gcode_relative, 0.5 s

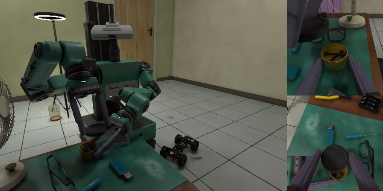R 537 -338 107, 53 2 -85, 4 -100 0, 61. L 505 -344 17, 14 -90 -41, -99 -16 0, 51. Camera 932 -483 318, -75 59 -29, 62 78 -1

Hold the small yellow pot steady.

T1 G91 G1 X-26.6 Y-15.5 Z-45.6 A0.1 B0.4 C-0.1 S58.1
T2 G91 G1 X0.0 Y0.0 Z0.0 A0.0 B0.0 C0.0 S49.0
